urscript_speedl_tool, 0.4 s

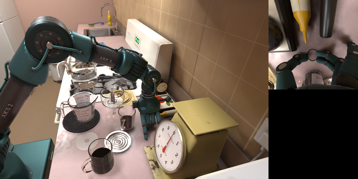R 63 545 557, 1 100 -2, 24 -3 -97, 21, tips 0 -23 128, 35 95 135, 12 16 131, -12 16 130, -35 96 134. Camera 1460, 0 54 84, 100 0 0

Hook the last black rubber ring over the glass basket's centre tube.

speedl(in_tool([0.000, 0.000, -0.012, 0.00, 0.00, 0.00]), a=5)
rq_move(244)
set_thumb([0.000, 0.000, 0.000])
set_index([0.000, 0.000, 0.000])
set_middle([0.000, 0.000, 0.000])
set_ring([0.000, 0.000, 0.000])
set_little([0.000, 0.000, 0.000])
